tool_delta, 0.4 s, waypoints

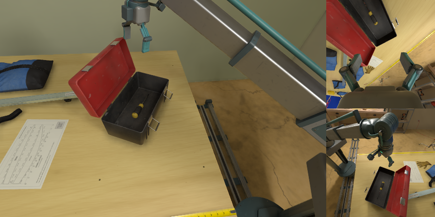R -81 322 582, -10 99 -5, 66 3 -75, 96. Base. Camera 775, 4 75 67, 100 -5 0

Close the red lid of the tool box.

R493446521512497484500 B500500500
